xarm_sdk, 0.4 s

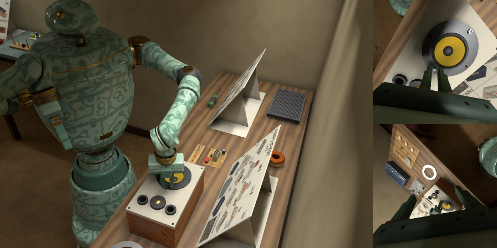R 400 -226 368, 42 2 -91, -89 19 -40, 96. L 560 8 146, 0 1 -100, 61 79 1, 15. Base. Camera 1134 -411 963, -59 52 -62, 66 76 0
right.set_servo_cartesian([399.7, -225.7, 367.6, -156.0, 5.7, -99.7])
right.set_gripper_position(744)
left.set_servo_cartesian([559.7, 8.3, 146.3, 179.7, -0.3, 142.5])
left.set_gripper_position(115)
base.move(0.0, 0.0, 0.0)

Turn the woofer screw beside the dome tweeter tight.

right.set_servo_cartesian([399.6, -225.8, 367.6, -156.0, 5.7, -99.7])
left.set_servo_cartesian([559.5, 8.7, 145.7, 179.7, -0.3, 142.5])
left.set_gripper_position(0)
base.move(0.0, -0.1, 0.0)
